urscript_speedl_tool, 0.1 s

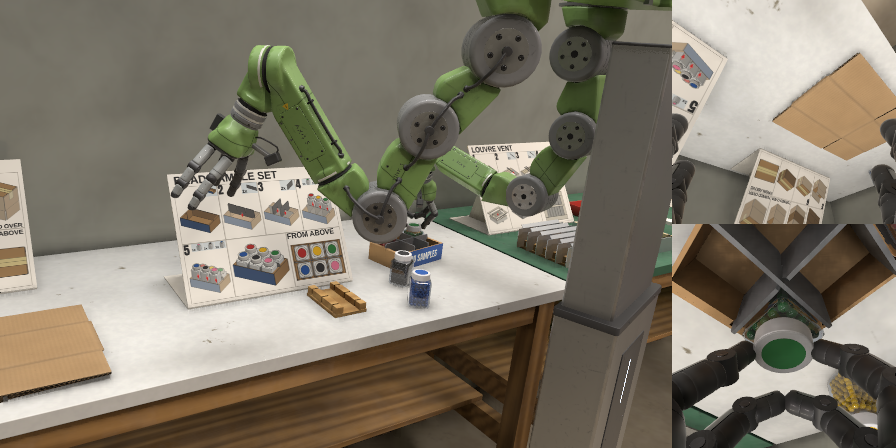R 259 500 1665, 2 92 38, -100 0 6, 36, tips 19 -26 146, 18 26 146, -18 7 140, -18 -6 140. L -217 292 1073, -46 89 6, -28 -8 -96, 126, tips 18 74 147, 18 -74 147, -18 -74 147, -18 74 147. Base. Camera 594, 2 30 95, 100 -7 0

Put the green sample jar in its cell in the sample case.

speedl(in_tool([0.004, -0.004, 0.012, 0.00, 0.00, 0.00]), a=5) # right
rq_move(212) # right
set_thumb([0.000, -0.090, 0.025]) # right
set_index([0.000, 0.120, 0.045]) # right
set_middle([0.000, 0.020, 0.006]) # right
set_ring([0.000, -0.019, 0.006]) # right
speedl(in_tool([0.000, 0.000, 0.000, 0.00, 0.00, 0.00]), a=5) # left
rq_move(0) # left
set_thumb([0.000, 0.000, 0.000]) # left
set_index([0.000, 0.000, 0.000]) # left
set_middle([0.000, 0.000, 0.000]) # left
set_ring([0.000, 0.000, 0.000]) # left
set_base([0.000, 0.000, 0.00])
